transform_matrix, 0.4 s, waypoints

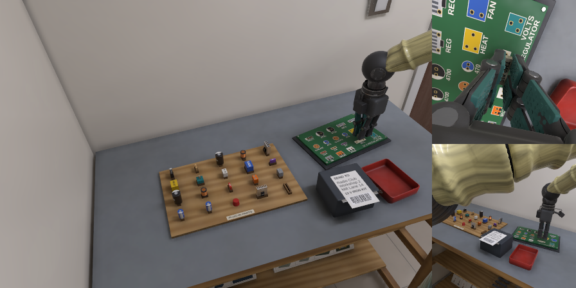R 597 -511 58, -1 -1 -100, -98 20 0, 9. Base. Camera 170 311 766, 65 -40 -65, -59 -80 -9
matrix: -0.196 -0.981 -0.005 0.597 -0.981 0.196 -0.007 -0.511 0.008 0.004 -1.000 0.058; gripper: 0.009
base: 0.000 0.000 0.000

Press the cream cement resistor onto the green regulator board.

matrix: -0.196 -0.981 -0.005 0.598 -0.981 0.196 -0.007 -0.510 0.007 0.004 -1.000 0.052; gripper: 0.000
